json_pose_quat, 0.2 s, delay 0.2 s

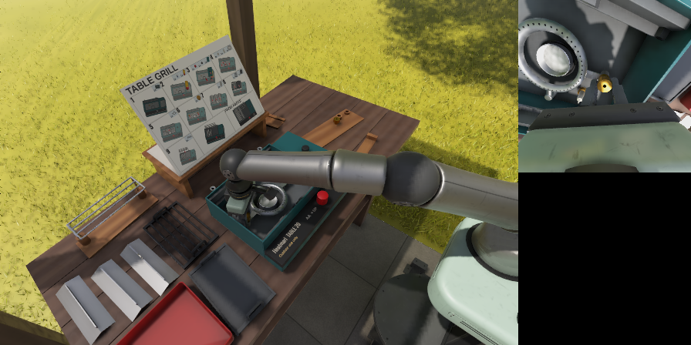R 627 358 74, 0 0 -100, -43 90 0, 25. Base. Camera 258 635 775, 48 -46 -75, -74 -67 -7
{"arm": {"position": [0.627, 0.358, 0.074], "rotation": [0.001, -0.223, 0.975, 0.002], "gripper": 0.025}, "base": [0.000, 0.000, 0.000]}

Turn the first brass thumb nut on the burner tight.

{"arm": {"rotation": [-0.002, -0.210, 0.978, 0.001], "gripper": 0.035}}
